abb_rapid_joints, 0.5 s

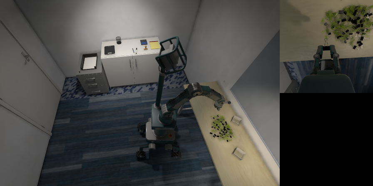R joints -7 24 105 0 32 0, 564 68 939, 31 4 -95, 12 -99 0, 18. Base. Camera -206 -675 2236, -4 59 -81, 100 3 -2
MoveAbsJ [-6.8,23.7,105.2,0.3,32.5,-0.1], vmax, fine, tool0;
g_MoveTo 18.3;
Set_base [0.0,0.0,0.0];

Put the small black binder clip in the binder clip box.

MoveAbsJ [-7.1,23.7,105.3,-0.1,32.4,0.5], vmax, fine, tool0;
g_MoveTo 0.0;
Set_base [23.7,-108.5,-15.1];
